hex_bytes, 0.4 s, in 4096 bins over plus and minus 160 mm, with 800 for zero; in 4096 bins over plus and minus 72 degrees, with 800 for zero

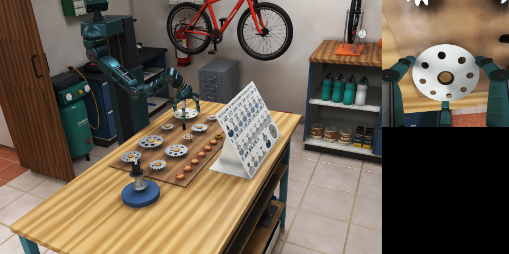R -82 808 1805, 0 100 0, -92 0 -40, 133, tips 0 -75 153, 64 37 153, -65 38 153. Base. Camera 849, -3 45 89, 100 7 0

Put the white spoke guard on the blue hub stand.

93D9506198007F486C347800800800800800800800800800800800800
